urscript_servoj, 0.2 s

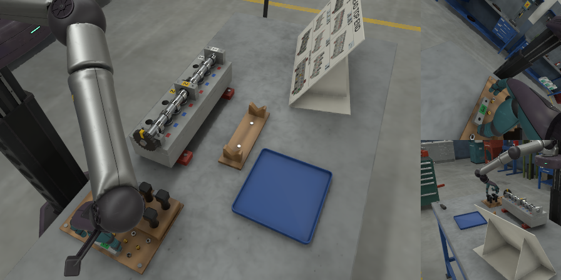R joints -4 97 -60 52 50 90 140, 510 -213 921, 0 0 -100, -100 0 0, 77, tips 15 1 124, 24 93 125, 6 93 125, -10 40 66, -21 39 59. Torso joints 919. Base. Camera 879 -331 1568, -33 56 -76, 89 45 -5
servoj([-0.0716, 1.6911, -1.0443, 0.9058, 0.8790, 1.5653, 2.4467])
rq_move(51)
set_thumb([0.015, 0.001, 0.124])
set_index([0.024, 0.093, 0.125])
set_middle([0.006, 0.093, 0.125])
set_ring([-0.010, 0.040, 0.066])
set_little([-0.021, 0.039, 0.059])
set_torso([0.919])
set_base([0.000, 0.000, 0.0000])

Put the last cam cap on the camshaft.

servoj([-0.0646, 1.7421, -1.0633, 0.8637, 0.9219, 1.5627, 2.4624])
rq_move(50)
set_thumb([0.015, 0.000, 0.125])
set_index([0.024, 0.092, 0.125])
set_torso([0.921])
